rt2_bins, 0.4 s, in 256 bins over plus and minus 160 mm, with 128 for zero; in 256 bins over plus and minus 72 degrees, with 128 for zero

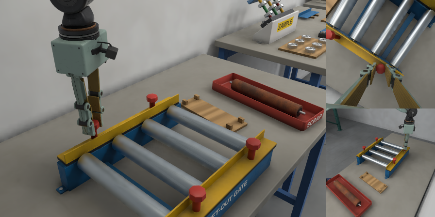R 844 626 155, 0 0 -100, -44 90 0, 33. Base. Camera 224 1004 611, 59 -62 -51, -73 -69 -1

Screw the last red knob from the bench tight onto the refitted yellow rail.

0 128 128 124 128 128 128 253 128 128 128
